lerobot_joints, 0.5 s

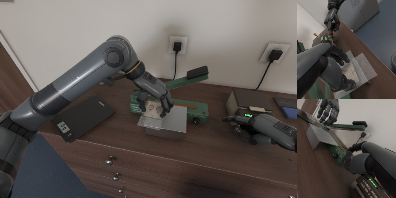R joints -36 91 18 127 -51 18 129, 448 -205 937, 31 30 -90, 67 61 43, 0, tips 35 77 94, 29 110 121, 6 40 65, -13 37 59. L joints 44 52 -24 123 97 -86 -23, 467 75 969, 0 -1 -100, 2 100 -1, 50, tips 16 -14 124, 26 -79 125, 6 -83 124, -15 -76 121. Torso joints 562. Camera 132 18 1324, 73 16 -67, 22 -98 0
{"right_j1.pos": -35.9, "right_j2.pos": 90.8, "right_j3.pos": 17.6, "right_j4.pos": 127.5, "right_j5.pos": -51.5, "right_j6.pos": 18.4, "right_j7.pos": 129.3, "right_grip.pos": 0, "right_thumb_x.pos": 35.3, "right_thumb_y.pos": 77.0, "right_thumb_z.pos": 94.2, "right_index_x.pos": 29.5, "right_index_y.pos": 109.6, "right_index_z.pos": 120.6, "right_middle_x.pos": 5.6, "right_middle_y.pos": 40.0, "right_middle_z.pos": 64.9, "right_ring_x.pos": -13.0, "right_ring_y.pos": 37.4, "right_ring_z.pos": 59.3, "left_j1.pos": 44.2, "left_j2.pos": 52.3, "left_j3.pos": -23.9, "left_j4.pos": 123.0, "left_j5.pos": 97.1, "left_j6.pos": -86.4, "left_j7.pos": -23.1, "left_grip.pos": 52, "left_thumb_x.pos": 15.9, "left_thumb_y.pos": -13.9, "left_thumb_z.pos": 123.6, "left_index_x.pos": 26.5, "left_index_y.pos": -78.9, "left_index_z.pos": 124.8, "left_middle_x.pos": 5.6, "left_middle_y.pos": -82.7, "left_middle_z.pos": 124.4, "left_ring_x.pos": -15.2, "left_ring_y.pos": -75.8, "left_ring_z.pos": 121.1, "t1.pos": 562.1}

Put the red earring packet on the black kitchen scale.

{"right_j1.pos": -36.1, "right_j2.pos": 90.8, "right_j3.pos": 17.7, "right_j4.pos": 127.5, "right_j5.pos": -51.6, "right_j6.pos": 18.4, "right_j7.pos": 129.4, "right_grip.pos": 0, "right_thumb_x.pos": 35.4, "right_thumb_y.pos": 76.9, "right_thumb_z.pos": 94.5, "right_index_x.pos": 29.2, "right_index_y.pos": 109.7, "right_index_z.pos": 120.6, "right_middle_x.pos": 5.6, "right_middle_y.pos": 40.0, "right_middle_z.pos": 64.8, "right_ring_x.pos": -12.9, "right_ring_y.pos": 37.4, "right_ring_z.pos": 59.2, "left_j1.pos": 35.8, "left_j2.pos": 60.7, "left_j3.pos": -11.2, "left_j4.pos": 114.7, "left_j5.pos": 111.7, "left_j6.pos": -98.8, "left_j7.pos": -48.6, "left_grip.pos": 37, "left_thumb_x.pos": 18.1, "left_thumb_y.pos": -30.8, "left_thumb_z.pos": 121.5, "left_index_x.pos": 25.5, "left_index_y.pos": -69.0, "left_index_z.pos": 123.6, "left_middle_x.pos": 5.6, "left_middle_y.pos": -76.3, "left_middle_z.pos": 123.4, "left_ring_x.pos": -15.5, "left_ring_y.pos": -76.3, "left_ring_z.pos": 121.1, "t1.pos": 562.1}
